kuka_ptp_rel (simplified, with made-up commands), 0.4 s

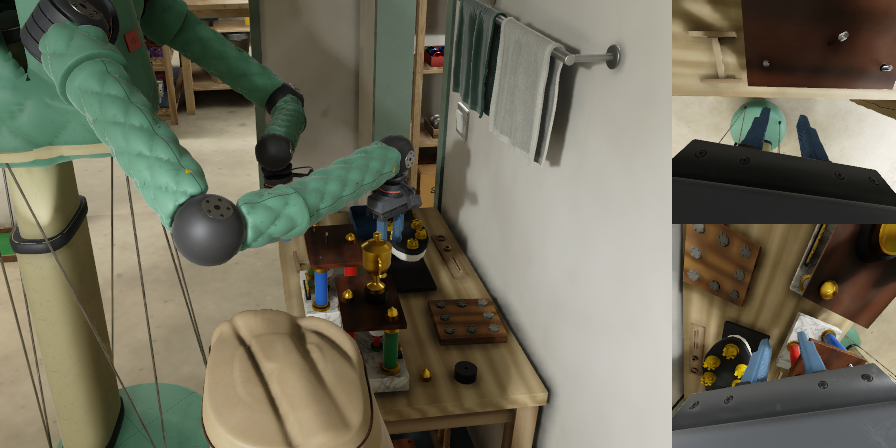R joints 50 48 -65 104 64 -89 100, 728 -264 225, -1 1 -100, -76 -65 0, 38. L joints 49 18 -87 116 44 -95 88, 492 -138 184, 11 -4 -99, -10 -99 3, 38. Torso joints 945. Base. Camera 549 -1619 980, 4 88 -46, 100 -4 0

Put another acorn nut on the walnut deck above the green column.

R: PTP_REL {A1 0.09, A2 0.99, A3 1.20, A4 -10.82, A5 6.11, A6 2.84, A7 -14.52}
L: PTP_REL {A1 0.80, A2 -9.10, A3 -4.05, A4 -8.34, A5 -5.18, A6 3.65, A7 -4.25}
